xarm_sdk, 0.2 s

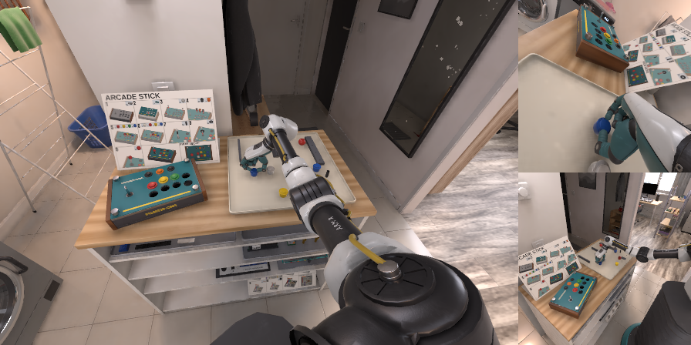R 574 -434 22, -1 0 -100, 71 71 0, 10, tips 17 30 106, 18 66 107, 6 44 71, -9 40 64, -21 40 57. Base. Head -38 42. Camera 71 -57 611, 57 -45 -69, -61 -79 1
arm.set_servo_cartesian([573.8, -434.1, 22.4, -179.8, -0.3, 135.2])
arm.set_gripper_position(85)
arm.move_thumb(17.0, 29.9, 105.9)
arm.move_index(17.5, 65.6, 106.9)
arm.move_middle(6.2, 43.5, 71.2)
arm.move_ring(-9.4, 40.2, 63.6)
arm.move_little(-20.9, 39.5, 56.9)
base.move(0.0, 0.0, 0.0)
head.move(-37.9, 42.0)

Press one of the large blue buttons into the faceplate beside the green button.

arm.set_gripper_position(57)
arm.move_thumb(17.5, 31.5, 105.3)
arm.move_index(17.4, 63.7, 106.3)
arm.move_middle(6.2, 43.6, 68.2)
arm.move_ring(-9.5, 40.3, 61.3)
arm.move_little(-20.9, 39.5, 55.0)
base.move(-0.1, -0.1, 0.0)
